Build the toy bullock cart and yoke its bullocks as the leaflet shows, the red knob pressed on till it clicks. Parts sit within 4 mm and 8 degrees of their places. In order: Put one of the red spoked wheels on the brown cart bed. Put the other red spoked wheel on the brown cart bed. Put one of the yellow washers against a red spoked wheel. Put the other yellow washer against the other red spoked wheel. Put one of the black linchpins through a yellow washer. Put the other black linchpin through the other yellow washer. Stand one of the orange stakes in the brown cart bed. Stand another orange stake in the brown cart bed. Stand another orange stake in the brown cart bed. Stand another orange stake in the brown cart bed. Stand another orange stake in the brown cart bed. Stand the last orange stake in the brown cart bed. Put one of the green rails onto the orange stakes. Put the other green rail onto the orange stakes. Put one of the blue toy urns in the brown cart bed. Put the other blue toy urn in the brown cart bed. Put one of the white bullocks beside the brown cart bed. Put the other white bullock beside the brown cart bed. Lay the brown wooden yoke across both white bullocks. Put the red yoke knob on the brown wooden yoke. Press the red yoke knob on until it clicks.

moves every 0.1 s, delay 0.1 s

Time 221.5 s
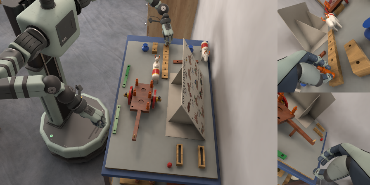C551 R462746403508600497594491467017t513524605i519555606m505554606r491533555e368686401 L549781570504598481471520594008t512470605i520450606m505448606r492466552e491694605

L499498498
hold
hold
hold
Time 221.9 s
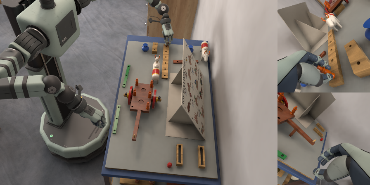C551 R462746403508600497594491467017t513524605i519555606m505554606r491533555e368686401 L549780570504598481471520594008t512470605i520450606m505448606r492466552e491693605

L498492500r500499499
L498484499
L497476497
L496471493500501500500
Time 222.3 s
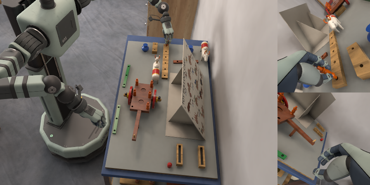C551 R462746403508600497594491466017t513524605i519555606m505554606r491533555e368686401 L549775569504598480471520594008t512469605i520450606m505448606r492465551e491688605

L494463488500502500500e492470500
L492456482500502500500
L489452477500503500500
L487453472500503500500
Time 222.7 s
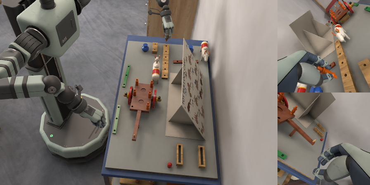C551 R462746403508600497594491466017t513524605i519555606m505554606r491533555e368686401 L546758562504598480474520594008t512469605i520450606m505448606r492465551e486674604

L485461465500504500500
L483471458500504500500
L480482452500505500500
L479491449500506500500
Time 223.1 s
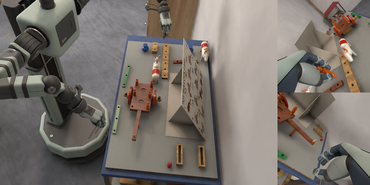C551 R462746403508600497594491467017t513524605i519555606m505554606r491533555e368686401 L539746546503598480479520596008t512469605i520450606m505448606r492465551e483661597

L479497449500506500500
L479499449500505501500t500495499m500504498
L479499448499505501500
L478499448499506500500
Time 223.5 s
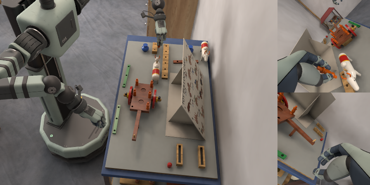C551 R462746403508600497594491467017t513524605i519555606m505554606r491533555e368686401 L530745524501598480487520597008t512470605i520451606m505449605r492465551e485657585

L478499449499506500500
L479499449500505500500
L479500449500505500500
L479500448500506499500e504502469
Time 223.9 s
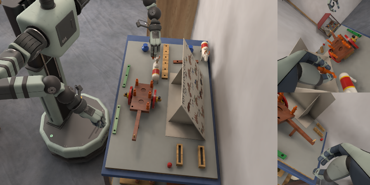C551 R462746403508600497594491466017t513524605i519555606m505554606r491533555e368686401 L521745503499598480495519598008t512470605i520451606m505449605r492465551e486656572

L479499449499506500500e503504468
L479499449499505500500e502504466
L479499449499505500500
L479499449500505500500
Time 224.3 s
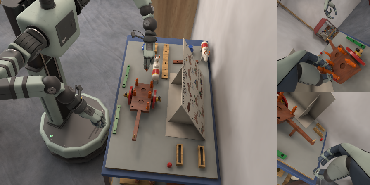C551 R462746403508600497594491466017t513524605i519555606m505554606r491533555e368686401 L512745481498598480502520598008t512470605i520451606m505449605r492465551e486657558

L479499450500505500500
L479500450500505499500
L479506451499505500500
L480513453499505500500
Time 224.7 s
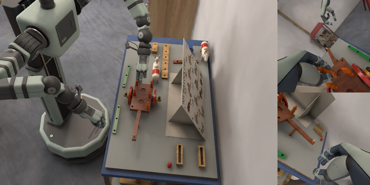C551 R462746403508600497594491466017t513524605i519555606m505554606r491533555e368686401 L503746460496598481510520598008t512470605i520451606m505449605r492465551e484661543

L483522458499505500500
L485527464499504500500
L490526476
L494521489500501499500
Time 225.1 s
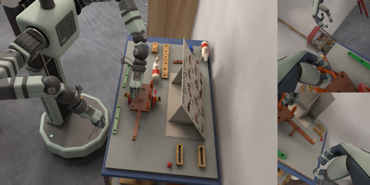C551 R462746403508600497594491466017t513524605i519555606m505554606r491533555e369686401 L497757445494598481515520597008t512470605i520451606m505449605r492465551e484673530

L498512498
L499504501
hold
hold
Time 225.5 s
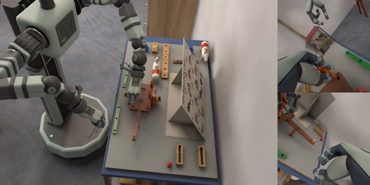C551 R462746403508600497594491467017t513524605i519555606m505554606r491533555e368686401 L496760444495598481516520597008t512470605i520451606m505449605r492465551e484675529

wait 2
L500500502
L500500503
L500499503
hold
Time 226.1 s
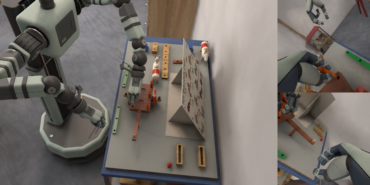C551 R462746403508600497594491466017t513524605i519555606m505554606r491533555e368686401 L497760444495598481516520597008t512470605i520451606m505449605r492465551e484675529

hold
hold
L499501501500500501500
L499502501501500503500
L499502501
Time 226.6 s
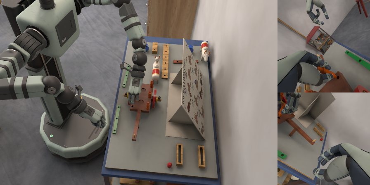C551 R462746403508600497594491466017t513524605i519555606m505554606r491533555e368686401 L496761444494598481515519597008t512470605i520451606m505449605r492465551e484676529

L499503501
L499504501
L499505501
L499507502
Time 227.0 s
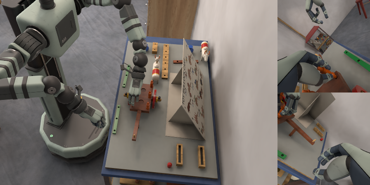C551 R462746403508600497594491467017t513524605i519555606m505554606r491533555e368686401 L496762444493598482515519597008t512470605i520451606m505449605r492465551e485678528

L499509502
L500506501
hold
hold
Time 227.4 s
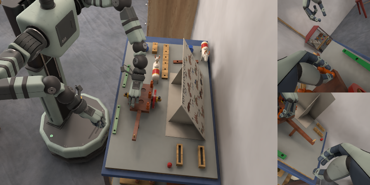C551 R462746403508600497594491467017t513524605i519555606m505554606r491533555e368686401 L497765444493598482515519597008t512470605i520451606m505449605r492465551e485680528

hold
L499499502t500497499i500501500m500501500
Lt501500500i500501500m500501500
Lt500501500i500499500m500499500
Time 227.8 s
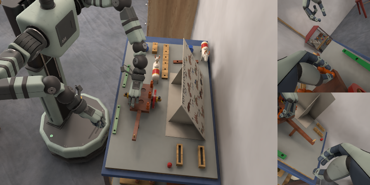C551 R462746403508600497594491467017t513524605i519555606m505554606r491533555e368686401 L496765444493598482515519597009t512471605i520450606m505448605r492465551e485680528

Lt500501500
Lt500501500i500498500m500498500
Lt500501500i500498500
Lt500505500i500495500m500495500
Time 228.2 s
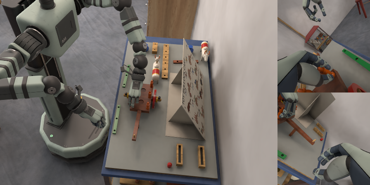C551 R462746403508600497594491467017t513524605i519555606m505554606r491533555e368686401 L496765444493598482515519597012t512472605i520449606m505447605r492465551e485680528

Lt500507500i500494500m500494500r500501502
Lt500506499m500496500r500501503
Lt500503499i500498500m500499500r500501503
Lm500501500r500500502
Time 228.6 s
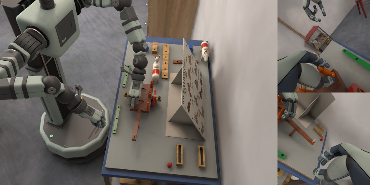C551 R462746403508600497594491467017t513524605i519555606m505554606r491533555e368686401 L496765444493598482515519597023t512478605i520443606m505442605r492466554e485680528

Lm500502500r500500502
Lm500501500
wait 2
R503506509500498500500 L499489503
R507514518500497501500t500499500m500501500 L500479506
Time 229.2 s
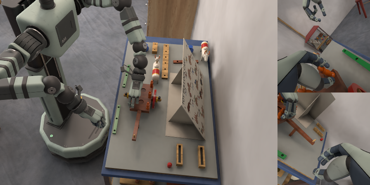C551 R462747404508600497594491467017t513524605i519555606m505554606r491533555e369685401 L496764444493598482515519597023t512478604i520443606m505443605r492466556e485679528

R511523527500495502500t500495500i501504500m500505500 L502472511500499500500
R514527532500494502500 L503474518500496500500
R516531536501493502500 L507476531501491500500
R516532537501493502500 L511480545501486499500
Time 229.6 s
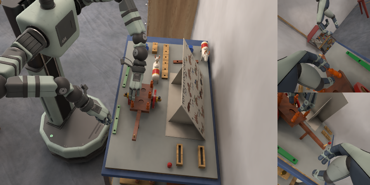C551 R468758416505600498597494475026t512520605i520558606m505559606r491533555e383680401 L498754451494598482509519598023t512478604i520443606m505443605r492466556e484667535

R516532538501493502500 L513483553502484499500
R516532537500493502500 L513487556502483500500e497473538
R516531535500493502500 L514491556502482501500
R514529532501494502500 L514495556502482501500
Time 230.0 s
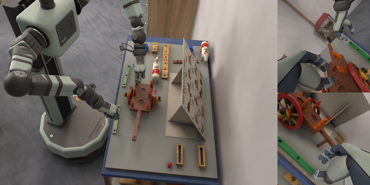C551 R475772430502600499599498485027t512519605i520559606m505559606r491533555e404680404 L505748473499599483485516598023t512478604i520443606m505443605r492466556e482655550

R509525522501496501500e529515507 L514497557502482500500
R504519512500497500500e516515503 L514499557502483500500
R501511505 L514499557502482501500
L514499556502482501500
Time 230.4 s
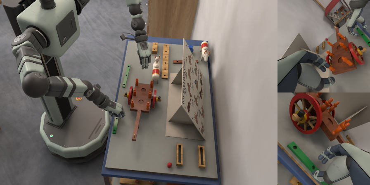C551 R478781437501600499599499489027t512519605i520559606m505559606r491533555e412685405 L512747496502599486461514591023t512478604i520443606m505443605r492466556e480649565

L514499557502482501500
L514500557502482501500
L514500557502482501500
L514500557503482500500
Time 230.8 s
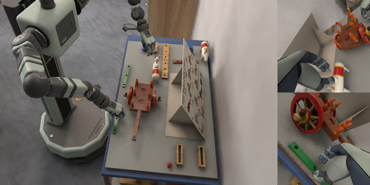C551 R478781437501600499599499489027t512519605i520559606m505559606r491533555e412685405 L518747520504599490438511578023t512478604i520443606m505443605r492466556e476646578

L514499556503482500500
L514499555502482501500
L514499554502483501500
L513500550502484500500
